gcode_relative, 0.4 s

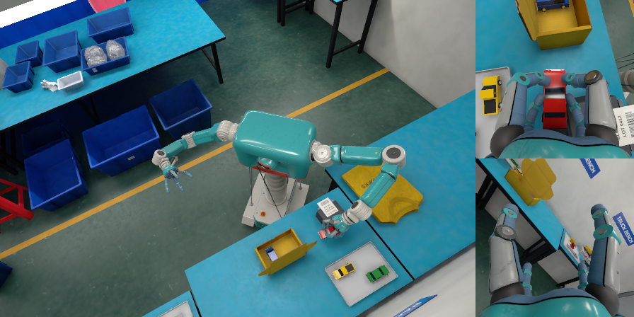R 418 -405 204, 50 86 -7, 86 -50 9, 126, tips 0 -73 123, 72 0 123, 0 72 123, -72 0 123. L 401 378 121, 38 -49 -78, -21 -87 45, 41, tips 0 22 119, 17 0 118, 0 -33 122, -33 0 123. Base. Camera 901 278 1522, -46 -28 -84, -35 93 -12

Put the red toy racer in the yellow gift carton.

T2 G91 G1 X17.9 Y-63.8 Z-0.5 A0.6 B-0.4 C15.3 S27.4
T2 M100 (thumb) 0.0 3.3 1.1
T2 M100 (index) 3.2 0.0 1.6
T2 M100 (middle) 0.0 -3.8 1.9
T2 M100 (ring) -3.7 0.0 1.9
